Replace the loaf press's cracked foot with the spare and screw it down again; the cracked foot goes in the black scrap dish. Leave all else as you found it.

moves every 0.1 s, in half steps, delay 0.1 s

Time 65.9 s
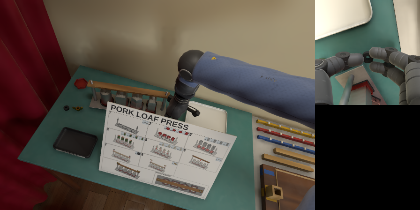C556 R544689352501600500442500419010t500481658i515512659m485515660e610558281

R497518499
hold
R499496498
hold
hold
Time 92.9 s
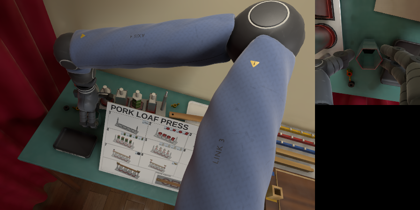C556 R461680351500600500491500400053t500462677i515536678m485538678e554549320

R499494498t500501500i500499500m500499500
R499476498i500499500m500498500
R500452500
R507430512
R520420528
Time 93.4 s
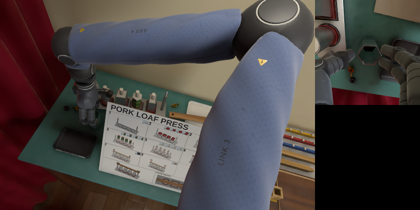C556 R462672352500600501491501400051t500463677i515536678m485536678e556544317

R537422548e519458473
R551436561e522466474
R565456566e528480477
R578474564
R589488555
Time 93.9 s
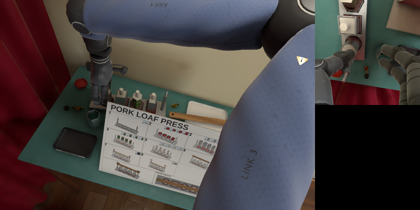C556 R477657367500600500491500400051t500463677i515536678m485536678e563536310

R595496542
R595498529
R588496517e544500472
R569496509
R549496504
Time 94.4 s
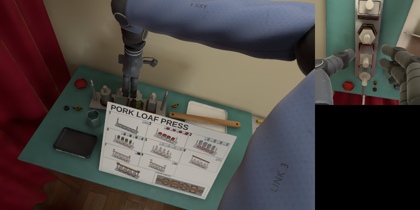C556 R499657375500600500491500400051t500463677i515536678m485536678e573537304

R523498501
hold
hold
hold
hold
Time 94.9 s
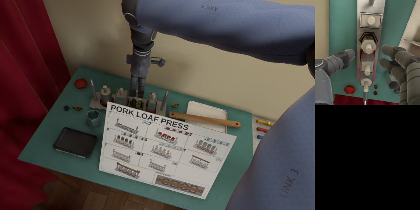C556 R504657375500600500491500400051t500463677i515536678m485536678e577537302

R499516498
R499538498
R497560499
R497566499
R498562497e499538519
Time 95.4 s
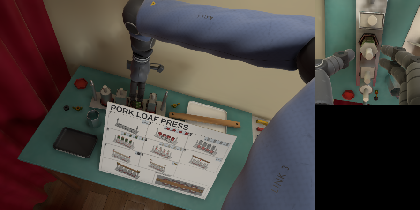C556 R504669376500600500491500400051t500463677i515536678m485536678e577544305

R498548497e499530514
R496536498e500526512
R499526498e500522509
R499514498
hold
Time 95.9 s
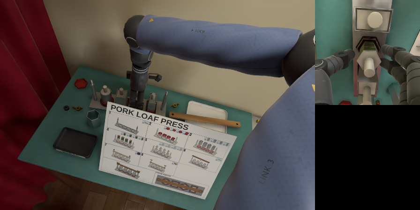C556 R504678375500600500491500400051t500463677i515536678m485536678e577548308

hold
Rt500504500i500496500m500495500
Rt500505500i500495500m500494500
Rt500505500m500494500
Rt500505500i500495500m500494500
Rt500505500i500495500m500494500
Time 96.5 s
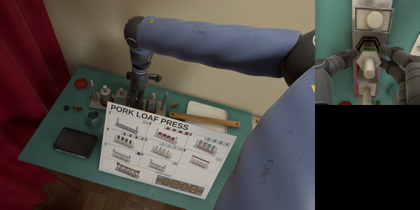C556 R504678375500600500491500400042t500467677i515532678m485531678e577548308

Rt500505500m500494500
Rt500499500i500496500m500499499
Rt500499500i500496500m500500499
Ri500496500
Ri500496500
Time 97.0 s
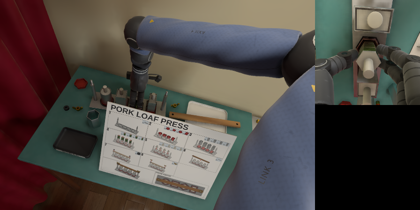C556 R504678375500600500491500400035t500469677i515526678m485528678e577548308

Rt500502500i500499500m500499500
Rt500505498i500498499m500497499
Rt500504499i500499500
Ri500498499
Rt500503499
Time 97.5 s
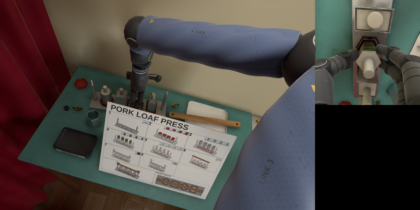C556 R504678375500600500491500400033t500470676i515525678m485527678e577548308

Rt500504499i500497499m500497500
hold
R497494499
R497478499
R497460499
R499446503500502500500
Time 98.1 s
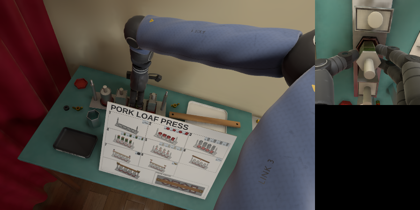C556 R504676376500600500491500400032t500471676i515525678m485526678e577546307

R500442509499508498500i500497499m500497499
R505458525499530498500t500504499i500496499m500496499
R505482541500552500500t500505499e487514514
R504500551500564500500i500496499e482526522
R497504552500566500500i500496499m500496499e476528527
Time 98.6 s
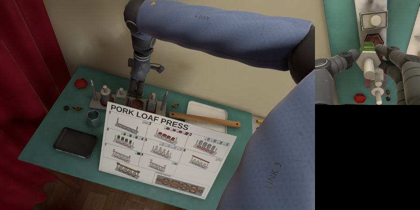C556 R505667381500600500470500405031t500472676i515524678m485526678e576544307

R487504546500566500500t500505499e473530529
R480506541502566499500i500495499
R470506536502568499500
R462508533500568500500e461528532
R454508529500566500500e448508530
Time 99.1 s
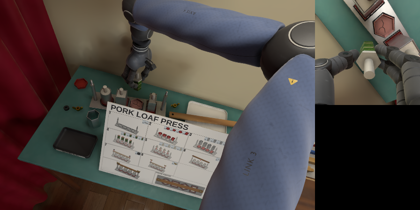C556 R502669393500600500420500439030t500472676i515523678m485525678e569552314

R451512523502562499500e450510529
R460528514502546499500e467530526
R476544507500528500500e481542523
R489548501e490536515
R496538500e494528510
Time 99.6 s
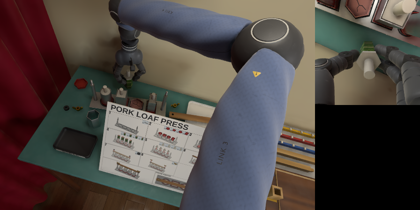C556 R492676399500600499402500482029t500473676i515523678m485525678e559557320

R497520499e499518505
R496504498502500499500e500514504
Re499508503
hold
hold
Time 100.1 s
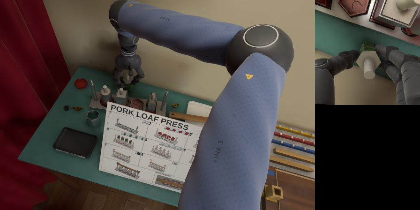C556 R491682399500600500401500483029t500473676i515523678m485525678e559560321

R499500498
R499504498
R499504498
R499504498
R497504499
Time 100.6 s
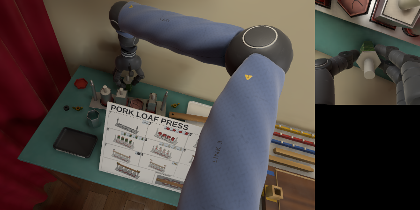C556 R492683399500600500401500483029t500473676i515523678m485525678e559561322

R497504499
R497496499
hold
hold
hold
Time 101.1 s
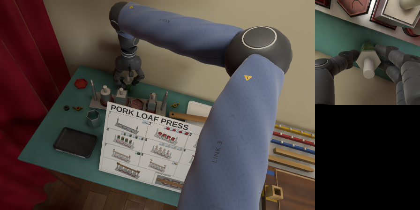C556 R492683399500600500401500483028t500473676i515523677m485524678e559561322

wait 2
Rt500503499i500498499
Rt500501500i500499500m500499500
Rt500499500i500501500m500501500
Rt500497500i500503500m500503500
Rt500496500i500504500m500504500
Rt500495500i500507500m500505500
Rt500497500m500505500
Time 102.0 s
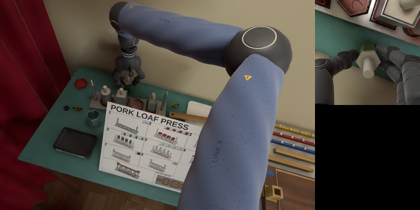C556 R492683399500600500401500483034t500470676i515525678m485527678e559561322

hold
R499488498t500494500i500508500m500508500
R499468498t500486500i500515500m500515500
R498442497
R498420497
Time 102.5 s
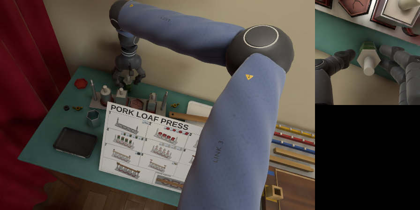C556 R492679399500600500401500483059t500458677i515539678m485540678e560558320

R506414494500490500500
R524428489500470500500e510450478
R537452481500452500500
R541472474500442500500
R538486469499438498500
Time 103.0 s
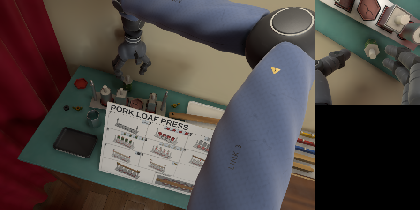C556 R498662397500600501409500459070t500453676i515545678m485545678e565546314

R534492467499436498500
R524496461500436500500e524478477
R516498456500436500500
R510510453500436500500
R502536451500438500500
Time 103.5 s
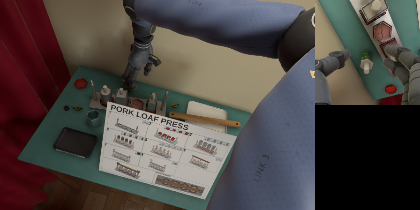C556 R505662387500600500447500415070t500453676i515545678m485545678e572539307

R495560450499442498500
R491572457499448498500e505524509
R490566467500460500500e503524510
R494552478500480500500e503526510
R497534486e505526509
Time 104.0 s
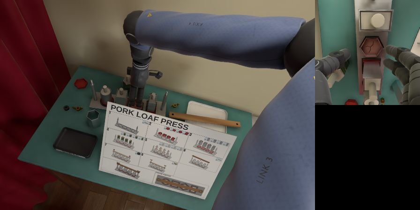C556 R504676377501600500488500401070t500453676i515545678m485545678e574543307

R497514495e503516505
Re502510503
R497496499
hold
R497500499
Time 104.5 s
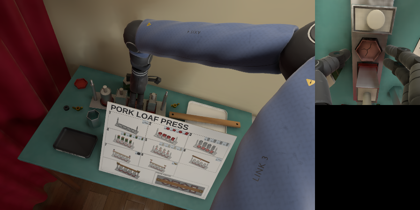C556 R504681375501600500490500400070t500453676i515545678m485545678e574546308

R497504499
R497508499
R498510497
R498510497
R499508498
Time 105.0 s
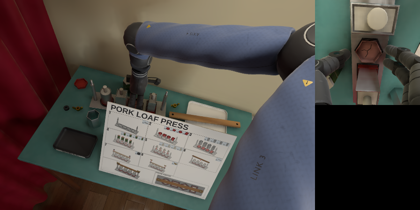C556 R504684375500600500490500400070t500453676i515545678m485545678e574547309

R497508499
R497510499
R497510499
R499508498e499506503
R498508497e499506503
